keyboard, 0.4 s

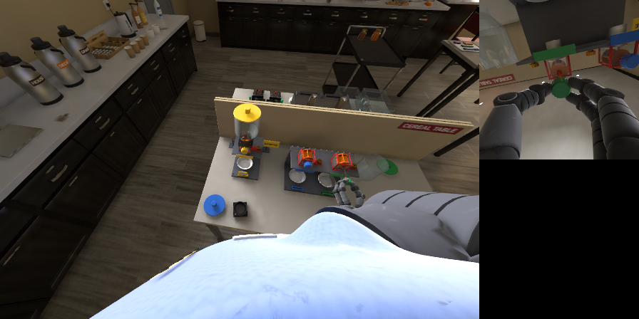R 518 706 331, 17 -9 98, -96 -26 14, 24, tips 0 -23 176, 15 24 178, -15 23 177. Base. Head -15 56. Camera 930, 0 83 56, 100 1 0

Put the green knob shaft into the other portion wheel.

> d7 w38 x15
